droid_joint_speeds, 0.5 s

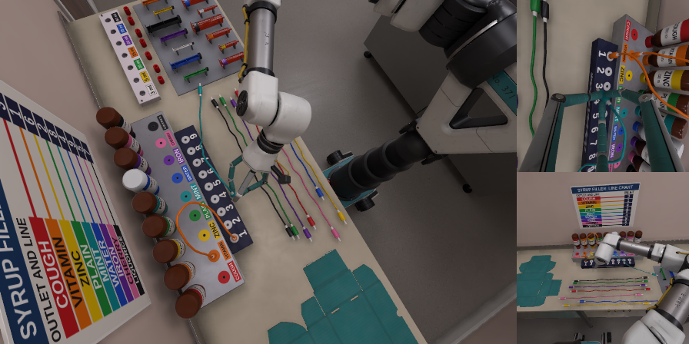R joints 92 54 -98 113 -116 59 -92, 585 -127 110, 52 19 -83, 82 -40 42, 9, tips 0 -8 198, 11 6 199, -11 5 199. Torso joints 392. Base. Camera 624 -16 784, -18 -20 -96, -88 48 7

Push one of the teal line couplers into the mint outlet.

[0.07, -0.10, -0.15, -0.27, -0.20, -0.04, -0.52, 1.00, 0.000, -0.005, 0.004, 0.000, 0.000, 0.000, 0.002, 0.002, 0.000, -0.002, 0.000, 0.000, 0.000]
